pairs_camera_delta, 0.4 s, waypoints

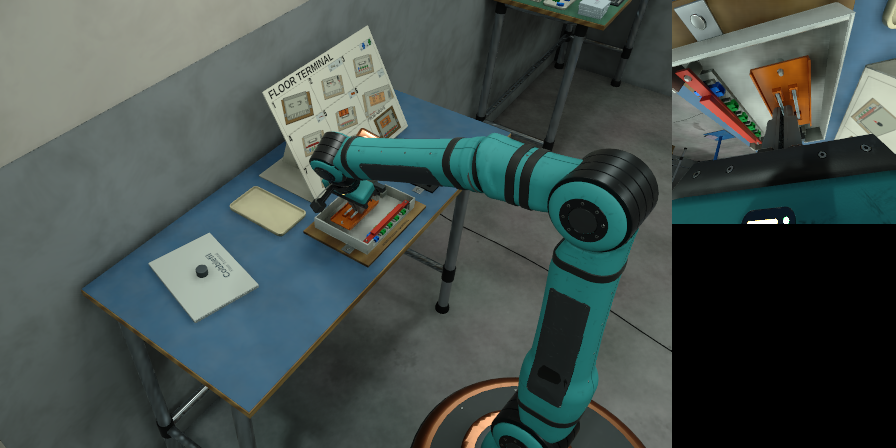R 53 -40 1454, 25 43 87, -81 -40 43, 3. Camera 1010, 0 -73 -69

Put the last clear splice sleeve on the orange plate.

position x=+1 y=+0 z=+0 rotation rx=+0.4 ry=-0.3 rz=+0.3 grip=+13
